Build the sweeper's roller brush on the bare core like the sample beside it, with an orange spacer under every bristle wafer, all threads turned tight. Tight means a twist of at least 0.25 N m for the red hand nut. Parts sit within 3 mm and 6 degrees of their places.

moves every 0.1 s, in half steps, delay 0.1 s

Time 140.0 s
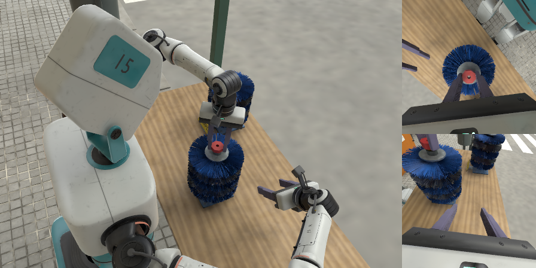C548 R574726406475571566593500536072e551666299 L528703427500600500404500527038e477645481

L500500503500602500500e504514504
L500500503500602500500
L500500503500598500500
L500500503500576500500
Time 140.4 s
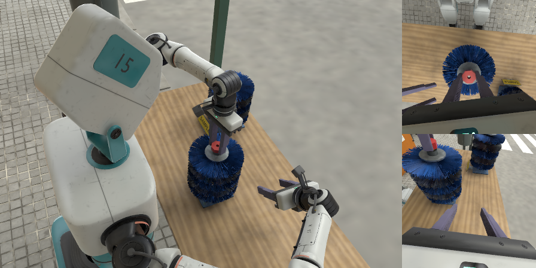C548 R574726406475571566593500536072e551666299 L528703427500600500448500585038e479648482

L500500503499550499500
L500500503499536499500
L501500501500534500500
L501500501500534500500
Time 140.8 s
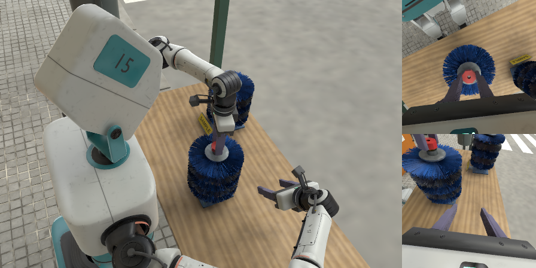C548 R574726406475571566593500536072e551666299 L528703427500600500489500599038e480651482

L501500501499534499500
L501500501499530499500
L501500501500526500500
L501500501500526500500
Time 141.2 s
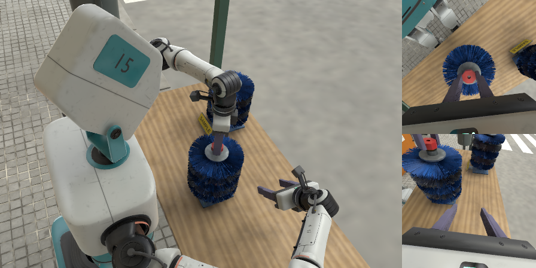C548 R574726406475571566593500536072e551666299 L528703427500600500513500599038e480652482

L500500500500498500500
hold
hold
hold
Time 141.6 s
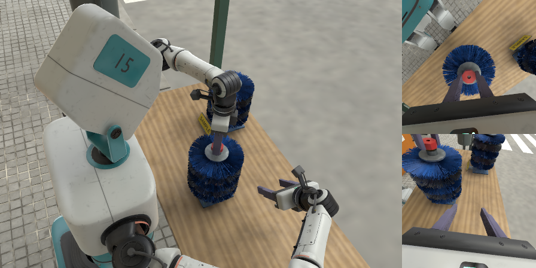C548 R574726406475571566593500536072e551666299 L528703427500600500518500598038e480653482

hold
L500500500500498500526
L500498500
L500482500e494478497
L496462501e487458495
L483442505e480456499
L464448509e473466509
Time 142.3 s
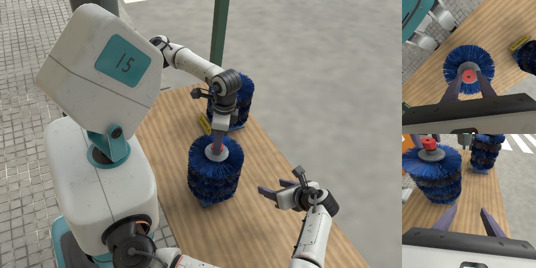C548 R574726406475571566593500536072e551666299 L528700427500600500517500599057e479648482

L442458517e451462524
L416464525e434464538
L400470528e428482546
L396476530e428494546
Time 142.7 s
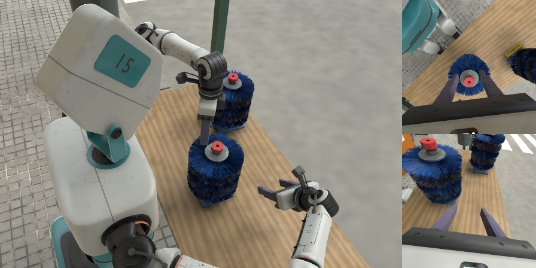C548 R574726406475571566593500536072e551666299 L515690431500600500517500599064e469640487

L399480530e428500540
L407482524e433502534
L429486518
L454490513
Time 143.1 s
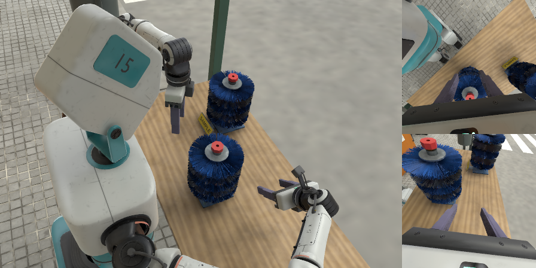C548 R574726406475571566593500536072e551666299 L494685437501600500517500599064e453640496

L479496506
hold
hold
L500500500
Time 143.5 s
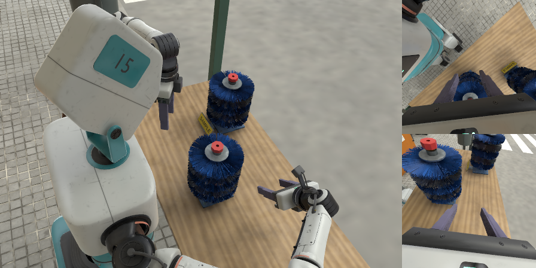C548 R574726406475571566593500536072e551666299 L487684438500600500517500599064e448640498

hold
hold
hold
hold
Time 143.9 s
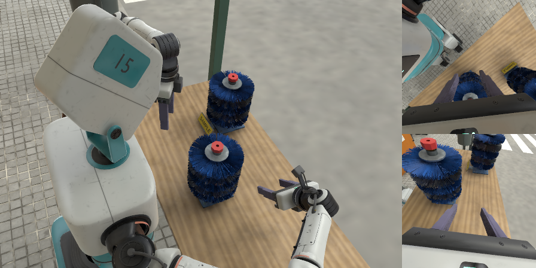C548 R574726406475571566593500536072e551666299 L487684438500600500517500599064e448640498

hold
hold
hold
hold
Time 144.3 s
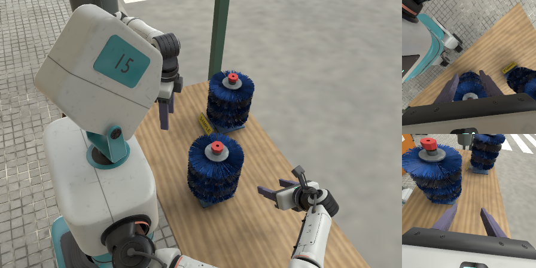C548 R574726406475571566593500536072e551666299 L487684438500600500517500599064e448640498

done
